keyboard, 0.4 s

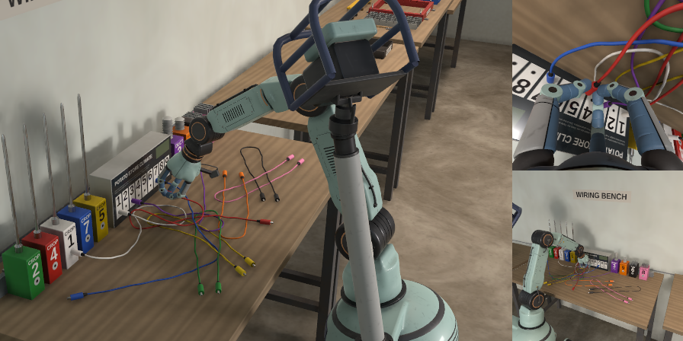R -219 949 1753, -45 87 19, -33 3 -94, 5, tips 0 -18 145, 4 5 142, -5 4 145. Base. Camera 1005, 1 45 90, 100 -3 0

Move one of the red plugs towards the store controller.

> d55 f17 w56 k1 l3 z11 thumb 0 2 -1 index -1 -1 -2 middle 1 -1 -2
